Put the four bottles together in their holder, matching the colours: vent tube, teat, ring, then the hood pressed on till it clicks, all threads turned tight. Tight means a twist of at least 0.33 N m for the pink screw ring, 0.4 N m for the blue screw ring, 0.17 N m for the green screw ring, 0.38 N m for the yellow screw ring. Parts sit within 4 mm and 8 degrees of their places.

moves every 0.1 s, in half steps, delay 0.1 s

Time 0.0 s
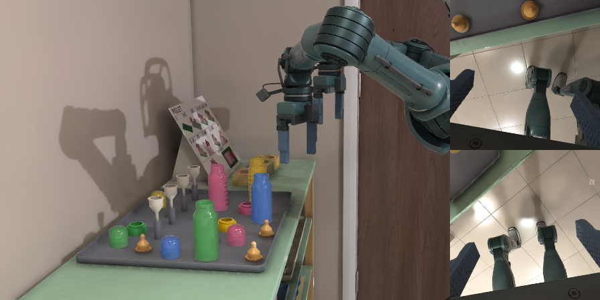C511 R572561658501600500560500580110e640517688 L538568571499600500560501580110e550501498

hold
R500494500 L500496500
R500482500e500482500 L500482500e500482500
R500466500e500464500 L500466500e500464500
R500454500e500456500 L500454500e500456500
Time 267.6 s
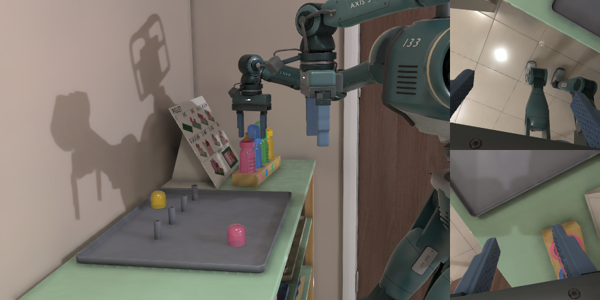C511 R517575678500600500409500542060e583539709 L541549515500600499498501600110e596480466

R483526395498488501500
R484528392500490500500
R483526395500490500500
R482526393500488500500
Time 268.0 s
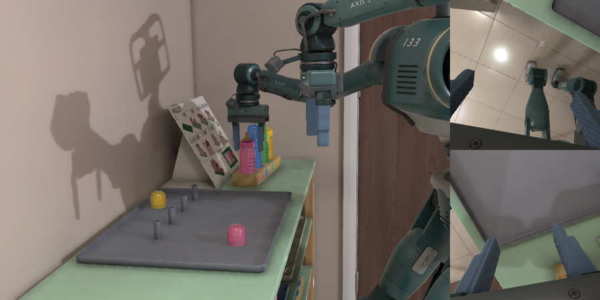C511 R514581654500600500406500534060e571546698 L541549515500600499497501600110e596480466

R484526392500484500500
R485526394500482500500
R484526392498482501500
R483524395498484501500
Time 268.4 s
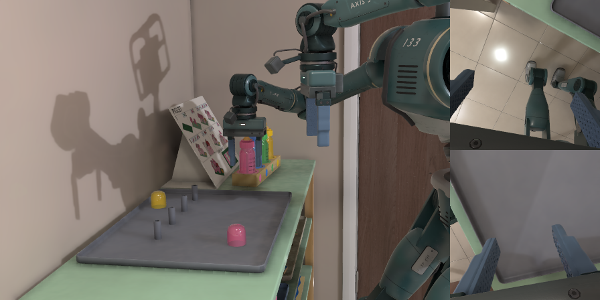C511 R511587631500600501403500523060e560551683 L541549515500600499497501600110e596480466

R483526395500486500500
R482526393500488500500
R484526392498490501500
R485526394
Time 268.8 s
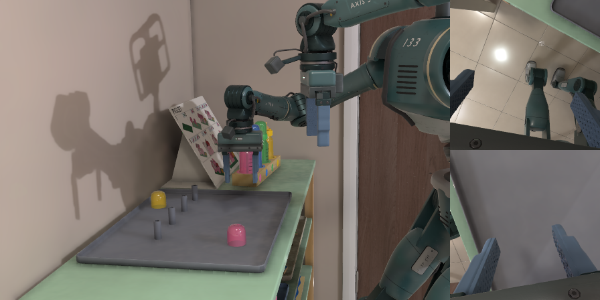C511 R507593607501600500401501512060e552552665 L541549515500600499497501600110e596480466

R483524395501496502500
R483524395501496502500
R486524403498494501500
R488522413498492501500
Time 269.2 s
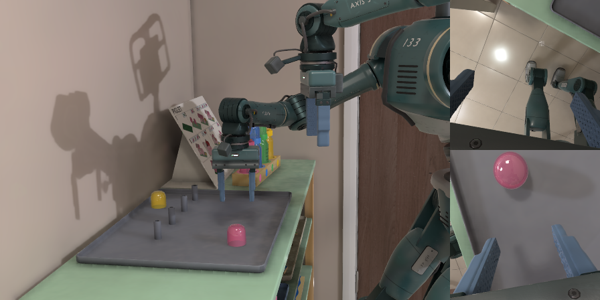C511 R504598584500600501400500508060e548551644 L541549515500600499497501600110e596480466

R492522439
R494522468501498502500
R496514491
hold
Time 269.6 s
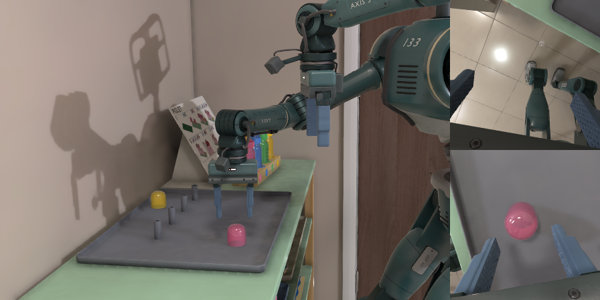C511 R502603570500600501400500505060e549549629 L541549515500600499497501600110e596480466

R500500500
hold
R500504500
R504526499
R507550497
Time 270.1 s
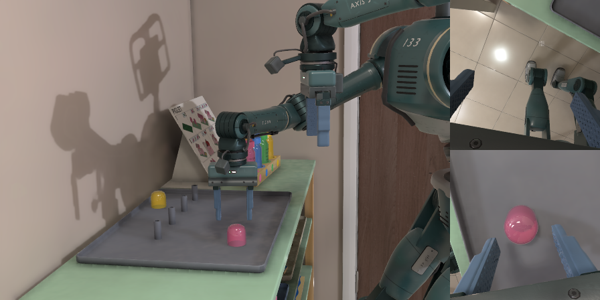C511 R502604570500600500400500504060e549549628 L541549515500600499497501600110e596480466

R507558497
R504552499
R499530498
hold
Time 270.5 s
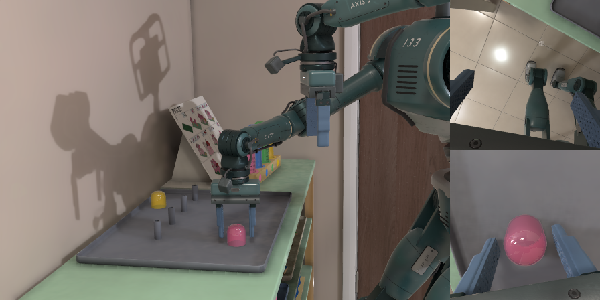C511 R503615569500600501400500505060e551553627 L541549515500600499497501600110e596480466

hold
hold
R501500502500500500477
hold
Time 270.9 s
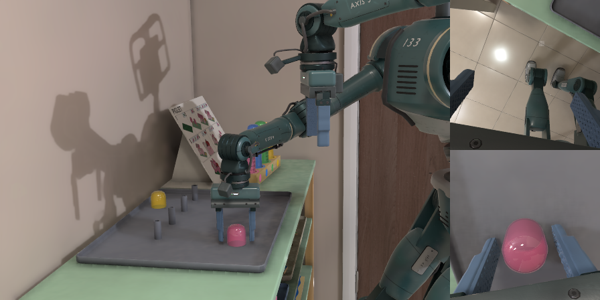C511 R503616569500600500400500504060e551553626 L541549515500600499497501600110e596480466

hold
hold
hold
hold
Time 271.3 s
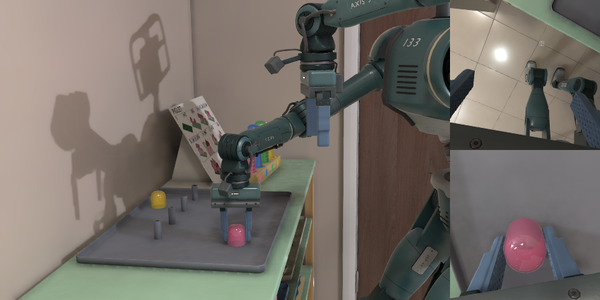C511 R503616569500600500400500504041e551553626 L541549515500600499497501600110e596480466

R500496500
R500476506500500500495
R501454519498502501500
R504448550499506498500
R507454581499512498500
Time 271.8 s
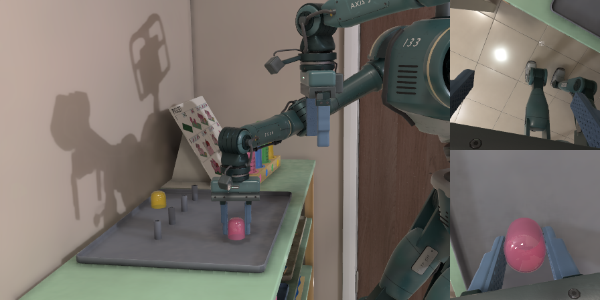C511 R503611571499600500400499505040e550553630 L541549515500600499497501600110e596480466

R510462597499514498500
R511468601500514500500
R509468602502512499500
R509470602501508497500e517504583
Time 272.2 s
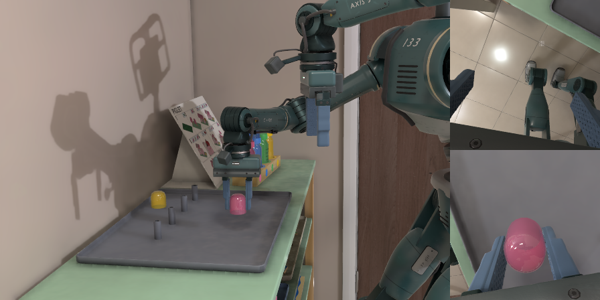C511 R505602591499600499401499514040e550554651 L541549515500600499498501600110e596480466

R509470602501508497500
R511470601500508500500
R509468602500510500500
R509470602499512498500
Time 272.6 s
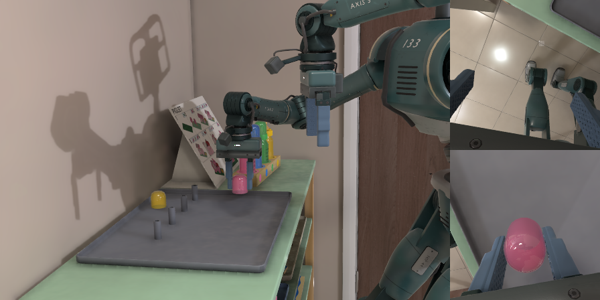C511 R507595613499600500402499521040e555554670 L541549515500600499497501600110e596480466

R508470600500516500500
R508470600502518499500
R509470602502518499500
R509470602500520500500
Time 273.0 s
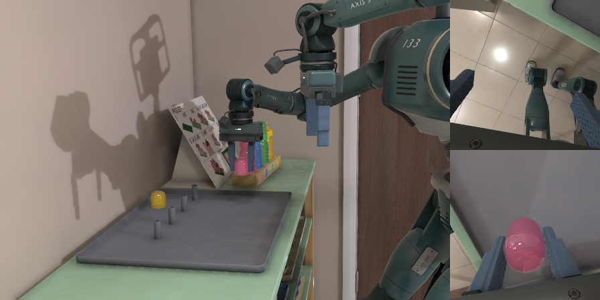C511 R509588635500600500405500532040e562551685 L541549515500600499497501600110e596480466

R510470599499518498500
R508468600499516498500
R509468602500514500500
R510470599500514500500
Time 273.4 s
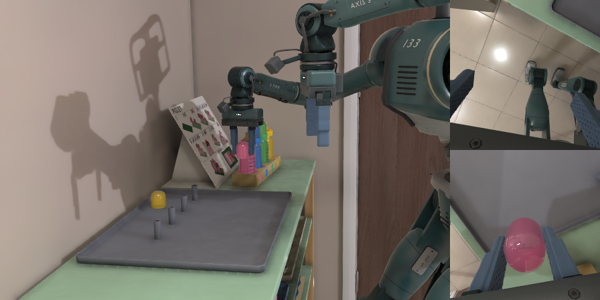C511 R510581658500600499410500544040e571545698 L541549515500600499497501600110e596480466

R509470602502514499500
R508470600502514499500
R509468602500514500500
R509470602500512500500
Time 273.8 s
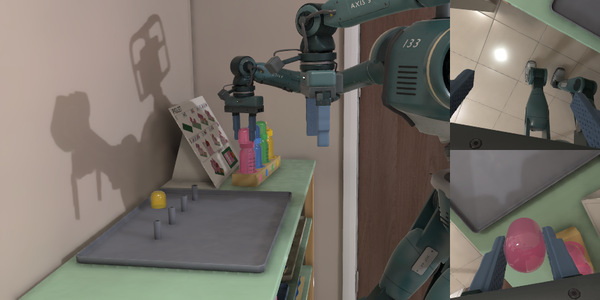C511 R512575680500600500416500554040e579539707 L541549515500600499497501600110e596480466

R509474602500514500500
R508478600500514500500
R509484595503512501500
R508494583503512501500
